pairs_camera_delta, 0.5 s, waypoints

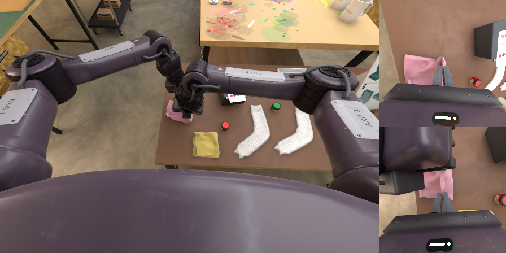R -15 -69 672, -8 7 99, 99 11 7, 4. L -11 -138 707, 29 34 89, 95 1 -32, 4. Base. Camera 657, 0 -45 -89

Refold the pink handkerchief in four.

R: position x=-56 y=+1 z=+19 rotation rx=-1.1 ry=-1.4 rz=+0.4 grip=-3 | L: position x=-54 y=+2 z=+20 rotation rx=-0.6 ry=-2.3 rz=+2.8 grip=-1 | base forward=+0 left=+0 turn_left=+0.0
